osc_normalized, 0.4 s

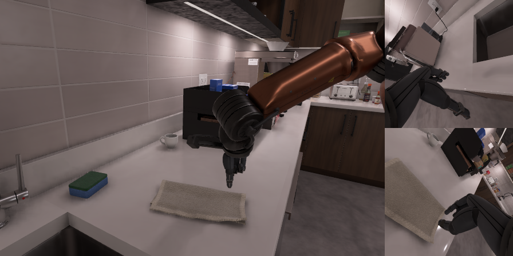R 182 -505 99, -1 0 -100, -55 -84 1, 8, tips 13 25 104, 13 54 105, 6 37 61, -8 34 55. L 537 51 121, 0 0 -100, -100 0 0, 81, tips 13 10 103, 18 -89 104, 3 -89 105, -11 -90 102. Camera 417 -61 372, -28 -92 -28, -96 28 3

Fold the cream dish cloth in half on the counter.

[0.054, -0.102, 0.131, 0.004, 0.000, -0.012, 0.72, 0.000, 0.000, 0.000, 0.000, 0.000, 0.000, 0.000, 0.000, 0.000, 0.000, 0.000, 0.000, 0.000, 0.000, 0.000, 0.000, 0.000, 0.000, -1.00, 0.000, 0.000, 0.000, 0.000, 0.000, 0.000, 0.000, 0.000, 0.000, 0.000, 0.000, 0.000]
